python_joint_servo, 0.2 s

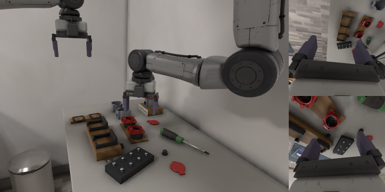R joints -8 15 -20 106 11 -93 58, 319 -199 133, 0 0 -100, -57 -82 0, 94. L joints 51 16 -73 98 54 -98 74, 448 7 317, 0 0 -100, 0 -100 0, 94. Torso joints 629. Base. Camera -234 54 372, 86 -41 -30, -42 -91 4
right.servo_j([-0.144, 0.264, -0.350, 1.846, 0.196, -1.616, 1.013])
right.gripper.move(0.094)
left.servo_j([0.894, 0.284, -1.280, 1.710, 0.936, -1.710, 1.284])
left.gripper.move(0.094)
torso.move(0.629)
base.move(0.000, 0.000, 0.000)

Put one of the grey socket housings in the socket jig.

right.servo_j([-0.142, 0.265, -0.349, 1.845, 0.197, -1.617, 1.012])
left.servo_j([0.895, 0.282, -1.279, 1.709, 0.936, -1.710, 1.283])
base.move(0.013, 0.000, -0.047)
